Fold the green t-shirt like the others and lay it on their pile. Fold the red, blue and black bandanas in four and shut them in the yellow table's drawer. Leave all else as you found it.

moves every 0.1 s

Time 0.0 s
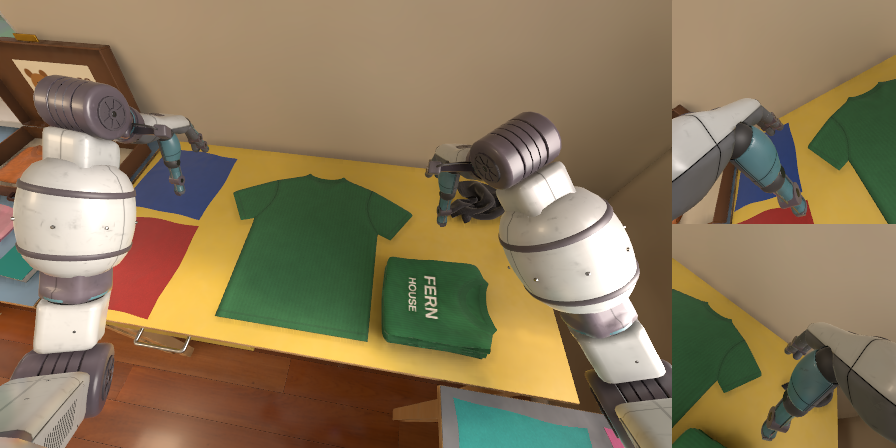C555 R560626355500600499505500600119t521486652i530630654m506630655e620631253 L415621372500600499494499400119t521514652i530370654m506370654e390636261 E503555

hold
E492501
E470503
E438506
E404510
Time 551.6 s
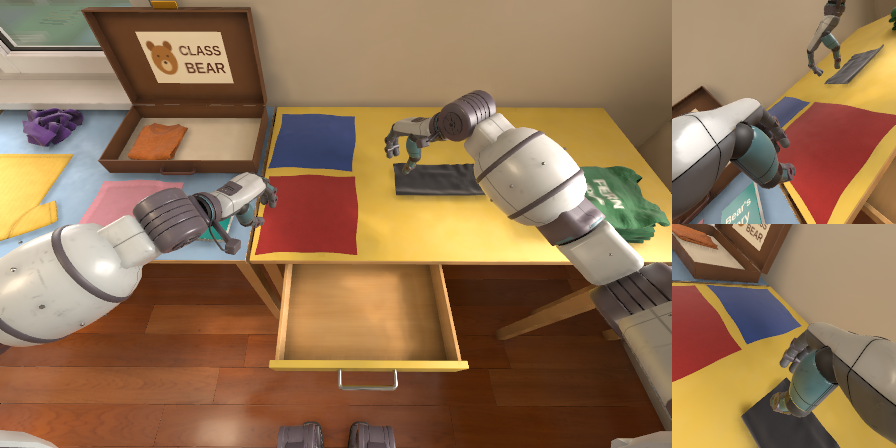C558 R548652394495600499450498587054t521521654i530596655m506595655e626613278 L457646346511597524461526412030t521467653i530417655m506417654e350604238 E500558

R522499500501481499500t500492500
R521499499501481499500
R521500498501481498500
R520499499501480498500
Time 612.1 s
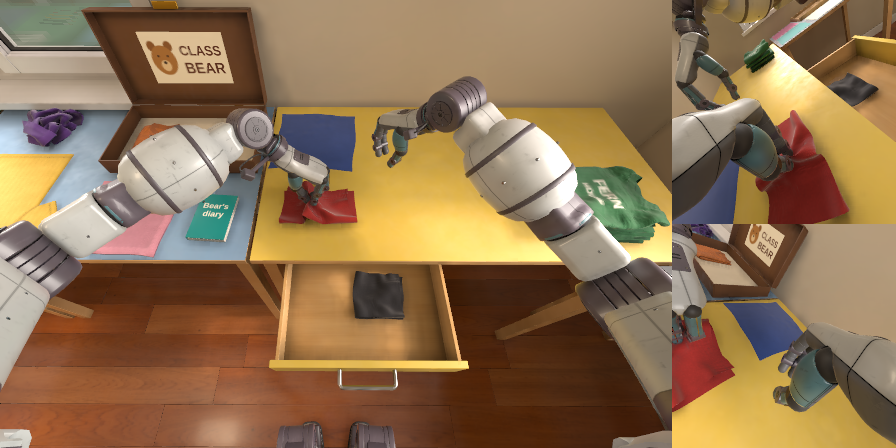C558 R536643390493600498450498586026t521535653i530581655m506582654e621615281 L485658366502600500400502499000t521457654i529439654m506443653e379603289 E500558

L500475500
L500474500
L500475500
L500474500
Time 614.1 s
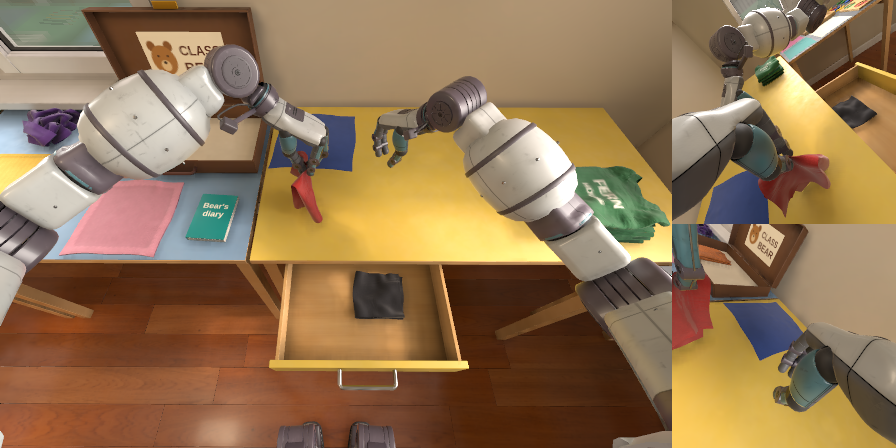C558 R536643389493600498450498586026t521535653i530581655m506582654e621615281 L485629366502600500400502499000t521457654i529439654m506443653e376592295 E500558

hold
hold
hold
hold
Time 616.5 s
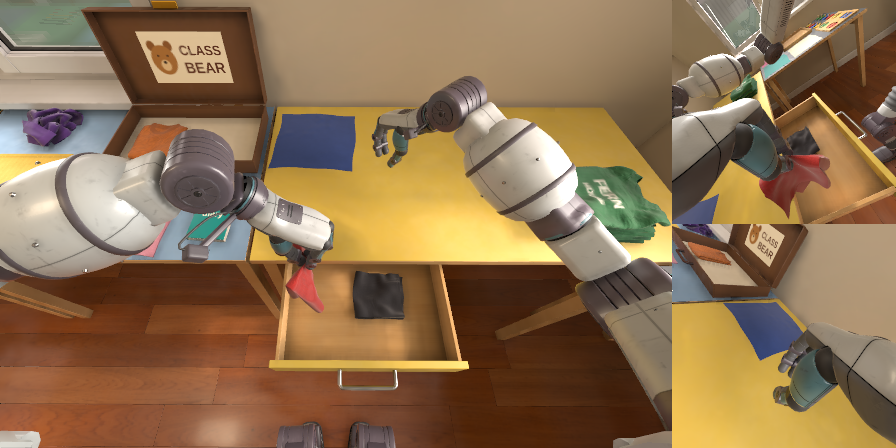C558 R536643389493600498450498586026t521535653i530581655m506582654e621615281 L489627303502600500400502499000t521457654i529439654m506443653e356592270 E500558

L501518470
L501522473
L500524475
L500526478
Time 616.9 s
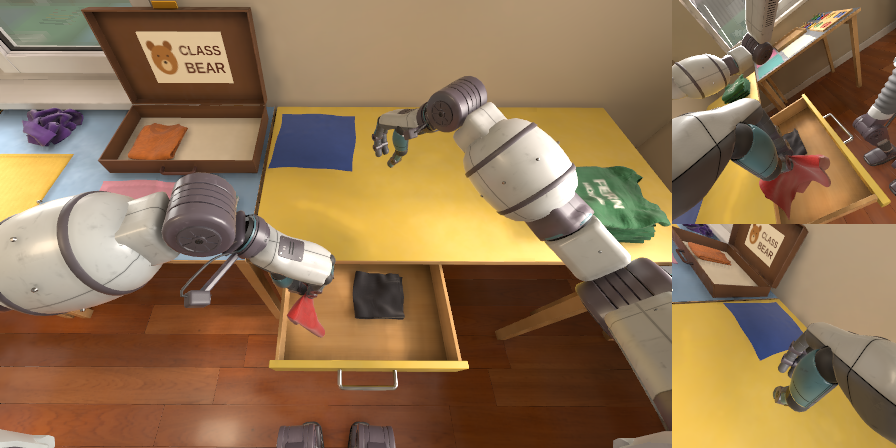C558 R536643389493600498450498586026t521535653i530581655m506582654e621615281 L489635292502600500400502499000t521457654i529439654m506443653e354595263 E500558

L500528480
L499530483
L496532487
L495531493
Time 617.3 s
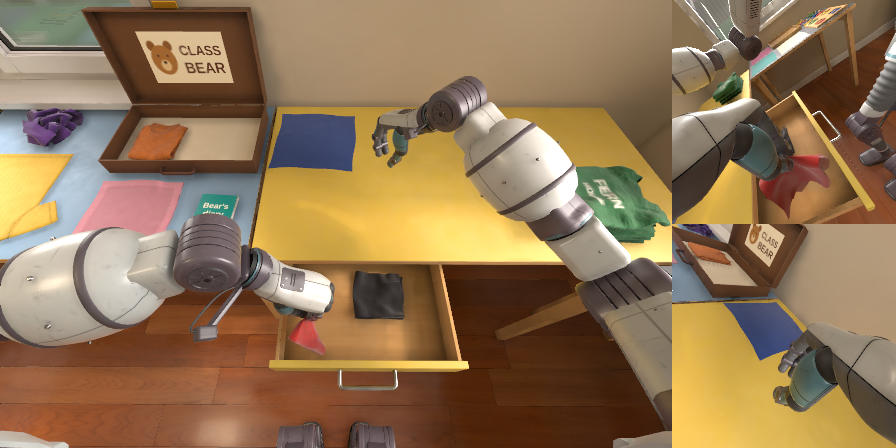C558 R536643389493600498450498586026t521535653i530581655m506582654e621615281 L489647285502600500400502500000t521457654i529439654m506443653e353599256 E500558

L494525497
L494517499
L496508500
hold
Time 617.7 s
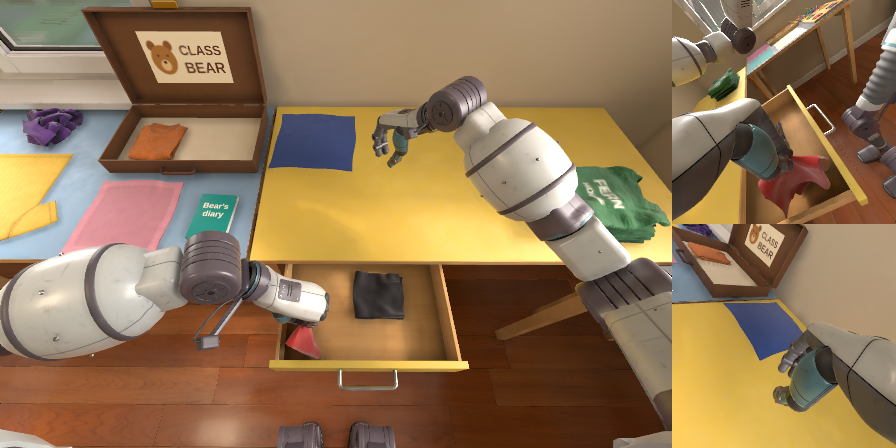C558 R536643389493600498450498586026t521535653i530581655m506582654e621615281 L486655284502600500400502500000t521457654i529439654m506443653e352599252 E500558

hold
hold
hold
hold
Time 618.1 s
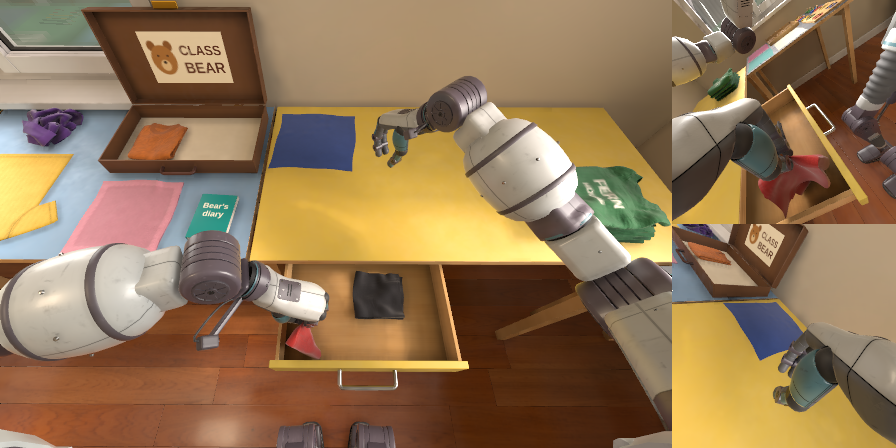C558 R536643389493600498450498586026t521535653i530581655m506582654e621615281 L486655284502600500400502500000t521457654i529439654m506443653e352599252 E500558

hold
hold
hold
hold
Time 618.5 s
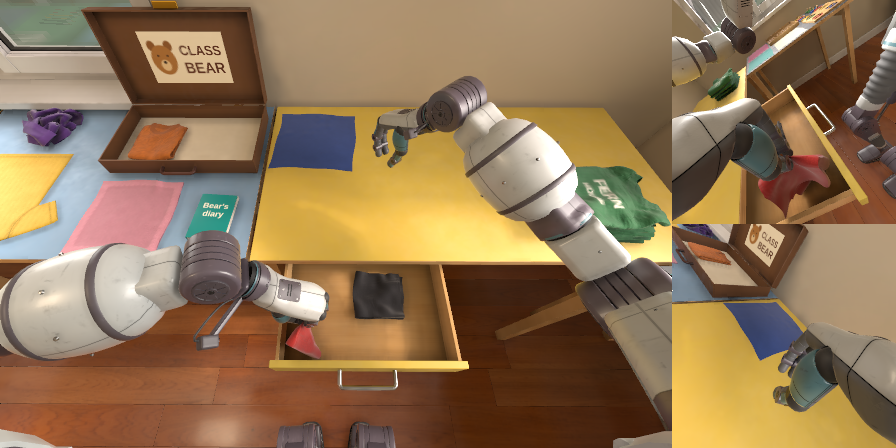C558 R536643389493600498450498586026t521535653i530581655m506582654e621615281 L486655284502600500400502500000t521457654i529439654m506443653e352599252 E500558

hold
hold
hold
hold
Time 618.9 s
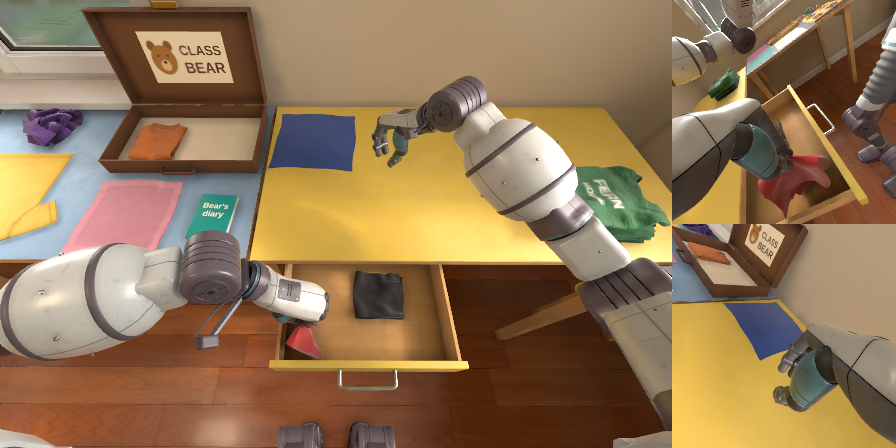C558 R536643389493600498450498586026t521535653i530581655m506582654e621615281 L486655284502600500400502500000t521457654i529439654m506443653e352599252 E500558

L502506500
L504511500
L507514500500500501500
L509512500
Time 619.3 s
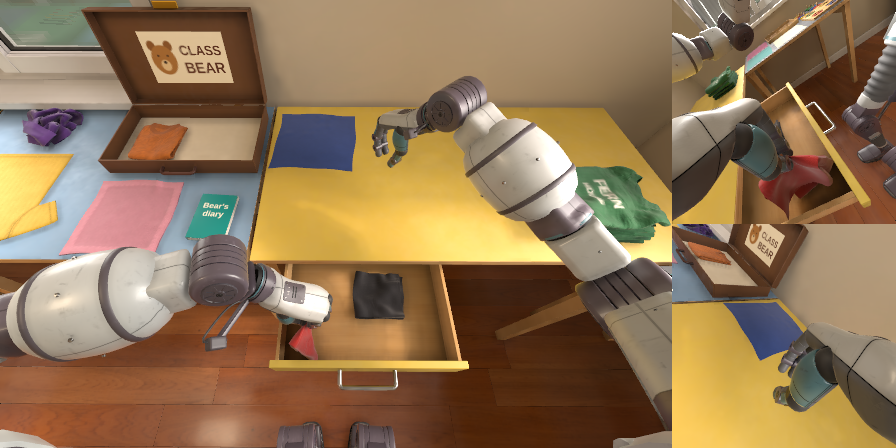C558 R536643389493600498450498586026t521535653i530581655m506582654e621615281 L488659284501600500400501500000t521457654i529439654m506443653e353601252 E500558

L511511499500500501500
L511511500500500501500
L511511500500500502500
L512510500
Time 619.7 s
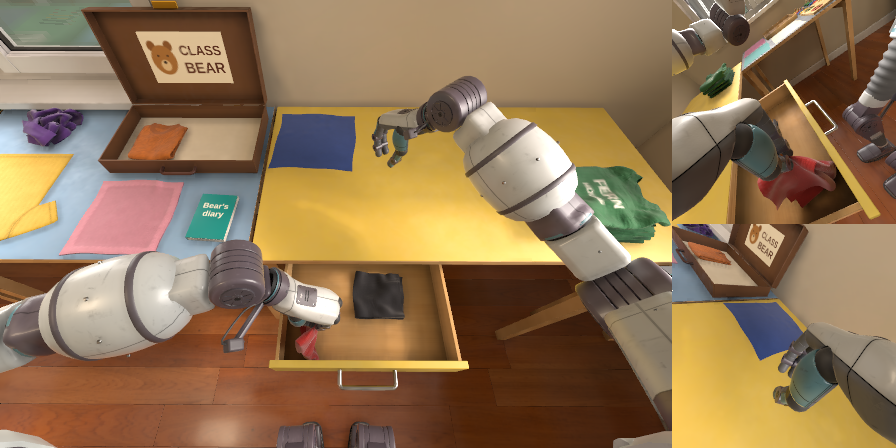C558 R536643389493600498450498586026t521535653i530581655m506582654e621615281 L493664284499600500400499500000t521457654i529439654m506443653e358607254 E500558

L512510500500500502500e513511508
L511510500500500502500
L509507501
L507505500500500501500
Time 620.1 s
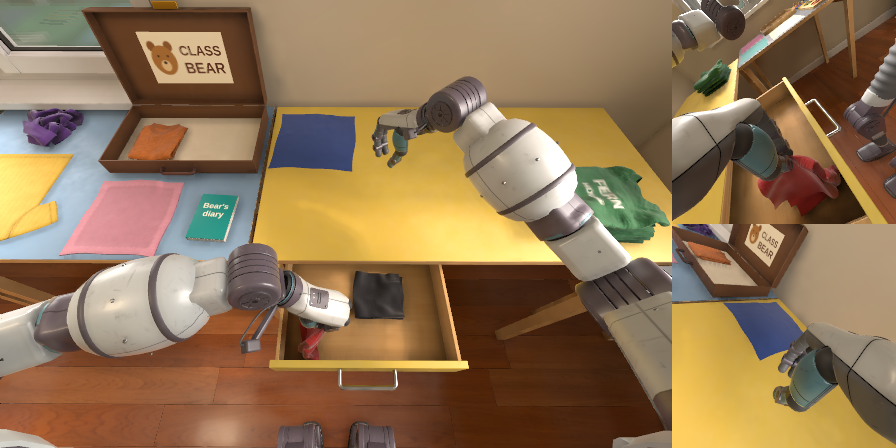C558 R536643389493600498450498586026t521535653i530581655m506582654e621615281 L497667284497600500400497500000t521457654i529439654m506443653e363612257 E500558

hold
hold
hold
hold
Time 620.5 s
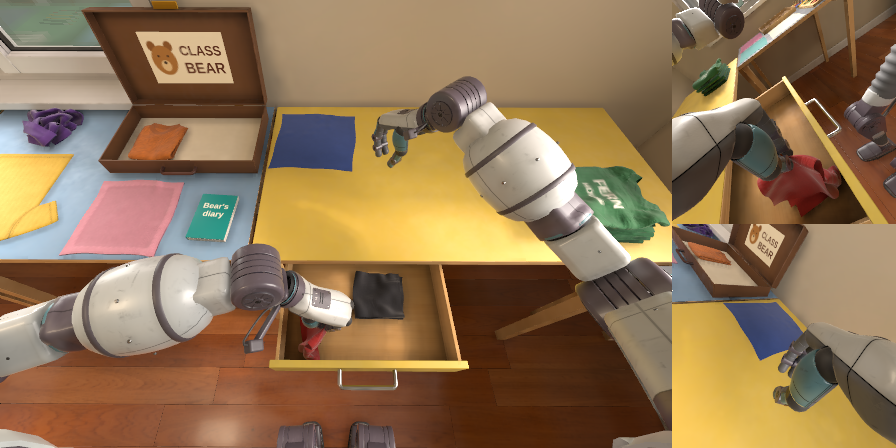C558 R536643389493600498450498586026t521535653i530581655m506582654e621615281 L497668284496600500400496500000t521457654i529439654m506443653e364613257 E500558

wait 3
L505497500
L509494500
L513492500
L513493500
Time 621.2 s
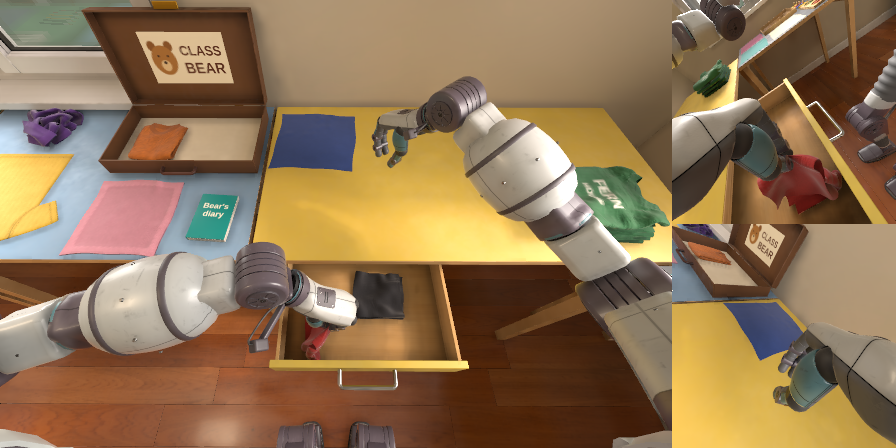C558 R536643390493600498450498586026t521535653i530581655m506582654e621615281 L500666284496600500400496500000t521457654i529439654m506443653e366614259 E500558

L514495500
L514496500
L514497500
L514498500
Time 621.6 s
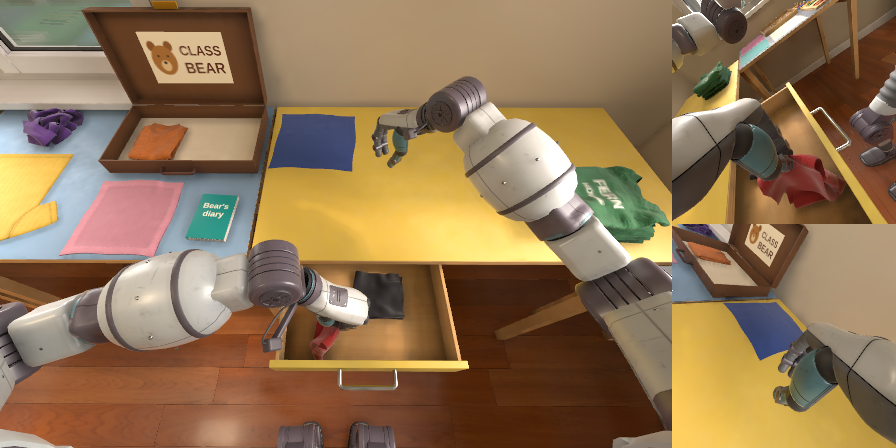C558 R536643390493600498450498586026t521535653i530581655m506582654e621615281 L506664284496600500400496500000t521457654i529439654m506443653e372618262 E500558

L515499500
L514499500
L511500500
L507500500
